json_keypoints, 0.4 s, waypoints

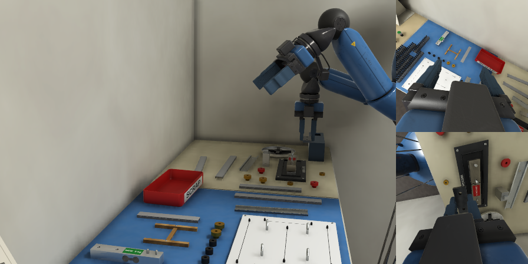R 415 -85 129, 0 1 -100, 99 10 0, 27. L 480 409 361, 68 33 -66, 43 -90 0, 94. Base. Camera 268 1574 497, 31 -93 -21, -95 -31 0
{"right": {"points": [414.8, -85.4, 249.3, 391.7, -87.2, 129.2, 438.5, -82.4, 129.4]}, "left": {"points": [398.6, 369.8, 440.4, 504.6, 357.6, 361.2, 455.1, 460.3, 361.3]}, "base": [0.0, 0.0, 0.000]}

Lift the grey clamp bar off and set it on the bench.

{"right": {"points": [361.2, -138.9, 204.2, 351.2, -139.8, 84.2, 371.1, -137.8, 84.2]}, "left": {"points": [398.1, 369.3, 440.8, 504.1, 357.2, 361.7, 454.5, 459.9, 361.7]}, "base": [-0.1, 0.0, 0.000]}
